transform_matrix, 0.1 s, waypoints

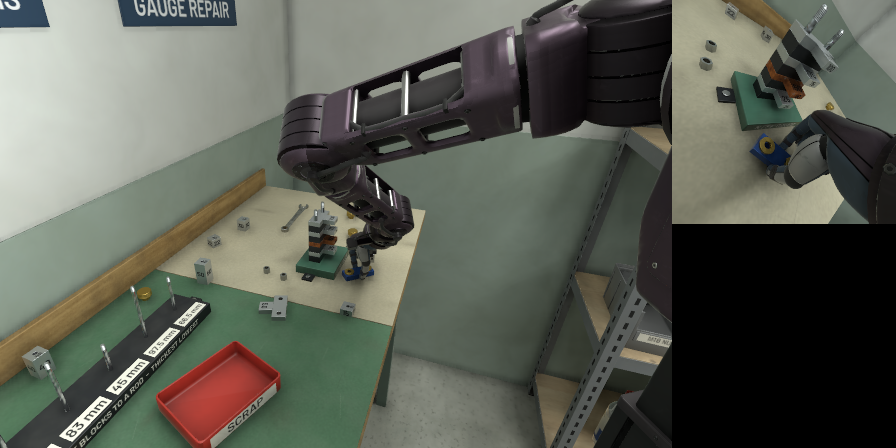R 166 -554 865, 0 0 -100, 16 -99 0, 12, tips 14 21 104, 13 55 105, 6 37 53, -9 36 47, -18 35 43. Base. Camera 380 105 1344, -21 -86 -47, -97 22 2
matrix: 0.987 0.158 0.003 0.166 0.158 -0.987 0.000 -0.554 0.003 0.001 -1.000 0.865; gripper: 0.012; thumb: 0.014 0.021 0.104; index: 0.013 0.055 0.105; middle: 0.006 0.037 0.053; ring: -0.009 0.036 0.047; little: -0.018 0.035 0.043
base: 0.000 0.000 0.000

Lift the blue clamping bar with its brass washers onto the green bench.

matrix: 0.987 0.159 0.003 0.166 0.159 -0.987 0.000 -0.554 0.003 0.001 -1.000 0.865; gripper: 0.015; thumb: 0.013 0.018 0.104; index: 0.013 0.058 0.106
